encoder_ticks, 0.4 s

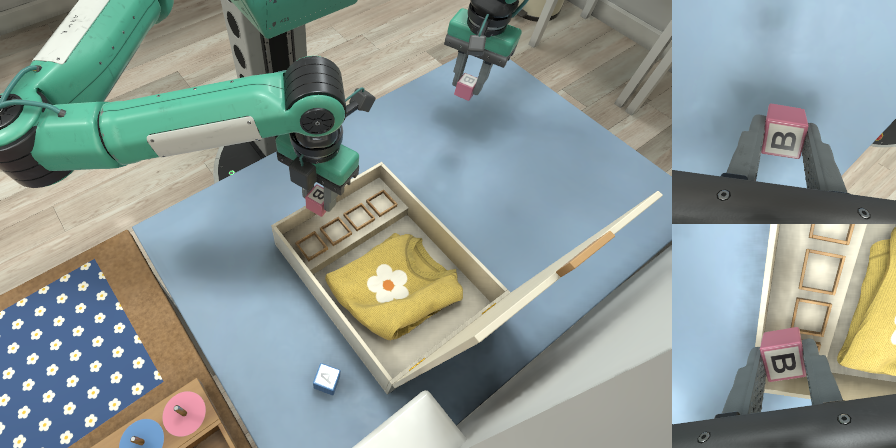R joints 81 53 -75 115 -91 99 130, 519 -246 876, -1 1 -100, 93 37 -1, 31. L joints 103 39 -99 122 97 -84 15, 460 123 882, 0 0 -100, -92 -39 0, 31. Torso joints 500. Camera 882 -466 1474, -43 30 -85, 56 83 1
2973,2651,1195,3358,1013,3178,3525,31,3216,2491,922,3441,3156,1094,2220,31,500

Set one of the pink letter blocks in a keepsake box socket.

2972,2619,1174,3312,993,3160,3685,26,3205,2412,933,3364,3160,1093,2114,26,499
